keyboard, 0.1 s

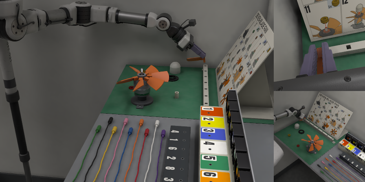R 281 532 1526, 76 63 -11, -15 0 -99, 11. Base. Camera 1437, -1 42 91, 100 1 0

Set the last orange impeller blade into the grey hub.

> a14 r9 s13 e1 x11
